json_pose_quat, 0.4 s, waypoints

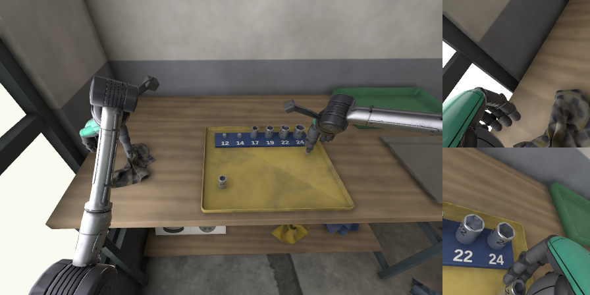R 583 -288 46, 1 1 -100, 88 -48 1, 13, tips 14 32 125, 25 56 126, 6 62 125, -9 40 61, -21 40 55. L 508 264 114, 0 1 -100, -50 -87 -1, 60, tips 15 -9 124, 21 -84 126, 4 -85 125, -12 -85 122, -28 -87 109. Base. Head -1 39. Camera 128 -1 488, 71 -1 -70, -1 -100 0
{"right": {"position": [0.583, -0.288, 0.046], "rotation": [0.001, -0.859, -0.512, -0.007], "gripper": 0.013, "thumb": [0.014, 0.032, 0.125], "index": [0.025, 0.056, 0.126], "middle": [0.006, 0.062, 0.125], "ring": [-0.009, 0.040, 0.061], "little": [-0.021, 0.040, 0.055]}, "left": {"position": [0.508, 0.264, 0.114], "rotation": [0.003, -0.966, 0.260, 0.003], "gripper": 0.060, "thumb": [0.015, -0.009, 0.124], "index": [0.021, -0.084, 0.126], "middle": [0.004, -0.085, 0.125], "ring": [-0.012, -0.085, 0.122], "little": [-0.028, -0.087, 0.109]}, "base": [0.000, 0.000, 0.000], "head": [-0.011, 0.681]}

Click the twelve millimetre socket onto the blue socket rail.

{"right": {"position": [0.594, -0.247, 0.090], "rotation": [0.003, -0.853, -0.523, -0.005], "gripper": 0.000, "thumb": [0.018, 0.056, 0.116], "index": [0.021, 0.043, 0.121], "middle": [0.005, 0.050, 0.120], "ring": [-0.009, 0.041, 0.057], "little": [-0.021, 0.041, 0.052]}, "left": {"position": [0.507, 0.264, 0.114], "index": [0.021, -0.085, 0.125], "middle": [0.004, -0.084, 0.126], "ring": [-0.012, -0.085, 0.121]}, "head": [-0.012, 0.678]}
